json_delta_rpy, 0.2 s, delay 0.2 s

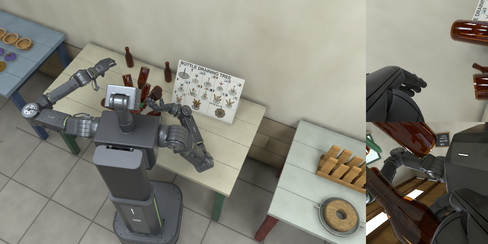R 347 -37 360, 45 62 64, -84 53 8, 42, tips 12 10 105, 18 64 105, 4 64 105, -11 66 102, -23 64 92. L 509 243 357, 62 -3 -79, -59 64 -49, 81, tips 13 11 103, 17 -89 104, 3 -90 105, -10 -90 102, -24 -88 86. Base. Camera -656 -363 1727, 54 9 -84, 14 -99 -1

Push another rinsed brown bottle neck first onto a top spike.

{"right": {"position": {"x": -0.3, "y": 0.4, "z": -0.3}, "grip": 0.33}}
